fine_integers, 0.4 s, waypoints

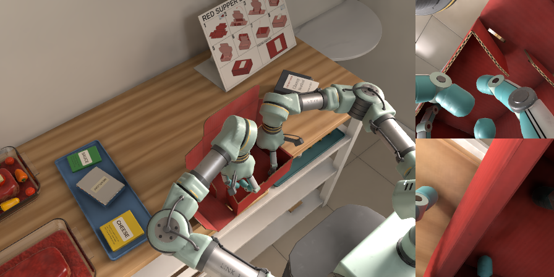R 511 -92 16, 0 3 -100, -7 100 3, 100, tips 0 -58 147, 50 29 146, -50 29 146. L 454 87 99, 0 -4 -100, 33 94 -4, 10, tips 0 -1 147, 17 -9 108, -17 -9 109. Base. Camera 29 513 1058, 50 -38 -78, -62 -79 -1
51092,-9225,1635,1053,-31372,-406,10049,0,-5813,14654,5028,2947,14644,-5038,2936,14618,45444,8661,9946,5314,30907,-575,998,0,-60,14676,1667,-941,10815,-1674,-946,10873,0,0,0

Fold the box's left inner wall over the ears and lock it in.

51040,-9118,435,1031,-31409,0,10240,0,-5801,14657,5030,3018,14821,-5327,3016,14666,44749,14875,13087,385,31268,-2771,993,0,-28,14734,1601,-943,10873,-1686,-948,10877,-2,-6,0
